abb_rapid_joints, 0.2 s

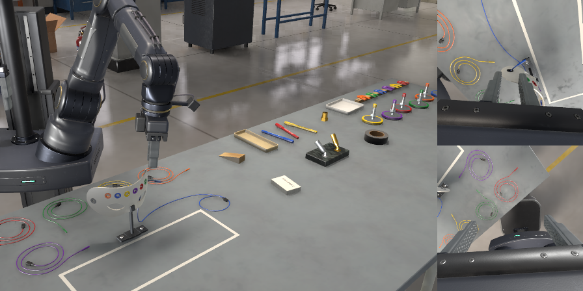R joints -51 42 -12 50 -7 101 40, 438 80 326, 0 0 -100, 0 -100 0, 110. L joints 19 11 -11 91 -10 71 -109, 390 437 165, 1 -10 -99, 99 14 0, 28. Torso joints 443. Camera 1407 506 687, -90 8 -43, 8 100 3
T_ROB_R: MoveAbsJ [-50.9,42.4,-11.8,50.3,-7.2,101.3,40.5], vmax, fine, tool0;
T_ROB_R: g_MoveTo 110.0;
T_ROB_L: MoveAbsJ [19.1,10.9,-11.0,90.7,-10.3,71.0,-108.9], vmax, fine, tool0;
T_ROB_L: g_MoveTo 27.6;
Set_torso [443.4];

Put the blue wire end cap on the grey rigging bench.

T_ROB_R: MoveAbsJ [-50.8,42.4,-11.8,50.3,-7.2,101.3,40.5], vmax, fine, tool0;
T_ROB_L: MoveAbsJ [20.5,12.5,-11.4,92.1,-9.1,67.8,-110.5], vmax, fine, tool0;
